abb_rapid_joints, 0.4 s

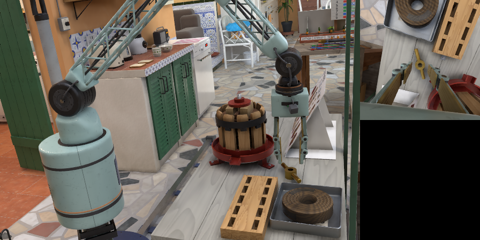R joints 34 46 96 0 38 -92, 707 -461 85, -1 1 -100, -84 54 1, 59. Torso joints 42. Base. Camera 13 -1497 690, 27 91 -33, 94 -32 -13
MoveAbsJ [34.3,46.1,96.3,0.1,38.2,-91.6], vmax, fine, tool0;
g_MoveTo 58.5;
Set_torso [42.0];
Set_base [0.0,0.0,0.0];

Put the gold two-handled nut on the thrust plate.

MoveAbsJ [34.2,46.2,97.0,-0.2,36.7,-91.4], vmax, fine, tool0;
